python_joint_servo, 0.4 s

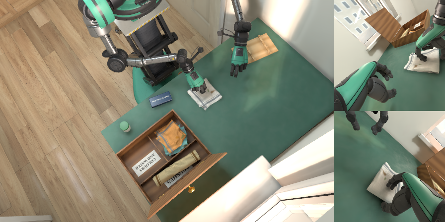R joints 23 10 -54 94 -8 -76 55, 449 27 819, 1 0 -100, 100 1 1, 45, tips 15 17 124, 24 77 125, 6 77 125, -10 40 66, -21 39 59. L joints 28 52 -37 96 76 -39 -27, 527 196 904, 19 -17 -97, -69 68 -26, 30, tips 15 -24 125, 24 -69 125, 6 -69 125, -10 -40 66, -21 -39 60. Torso joints 337. Base. Camera 960 -348 2203, -34 11 -93, 58 81 -12
right.servo_j([0.408, 0.178, -0.940, 1.643, -0.131, -1.329, 0.968])
right.gripper.move(0.045)
right.move_thumb(0.015, 0.017, 0.124)
right.move_index(0.024, 0.077, 0.125)
right.move_middle(0.006, 0.077, 0.125)
right.move_ring(-0.010, 0.040, 0.066)
right.move_little(-0.021, 0.039, 0.059)
left.servo_j([0.482, 0.905, -0.653, 1.683, 1.322, -0.687, -0.470])
left.gripper.move(0.030)
left.move_thumb(0.015, -0.024, 0.125)
left.move_index(0.024, -0.069, 0.125)
left.move_middle(0.006, -0.069, 0.125)
left.move_ring(-0.010, -0.040, 0.066)
left.move_little(-0.021, -0.039, 0.060)
torso.move(0.337)
base.move(0.000, 0.000, 0.000)

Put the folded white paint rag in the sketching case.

right.servo_j([0.396, 0.184, -0.944, 1.657, -0.140, -1.331, 0.974])
right.gripper.move(0.035)
right.move_thumb(0.015, 0.021, 0.124)
right.move_index(0.024, 0.073, 0.125)
right.move_middle(0.006, 0.073, 0.125)
right.move_ring(-0.010, 0.039, 0.066)
right.move_little(-0.021, 0.039, 0.060)
left.move_little(-0.021, -0.039, 0.059)
